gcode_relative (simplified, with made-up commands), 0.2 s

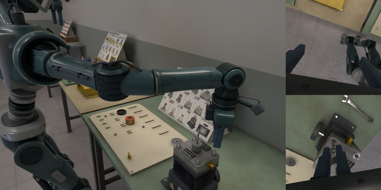R 390 -691 229, 0 0 -100, -78 -62 0, 12. L 283 396 512, 0 0 -100, 0 -100 0, 110. Base. Camera -95 -960 605, 55 73 -40, 80 -60 0

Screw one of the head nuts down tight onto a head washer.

T1 G91 G1 X0.1 Y0.0 Z-11.4 A0.0 B0.0 C0.0 S0.0
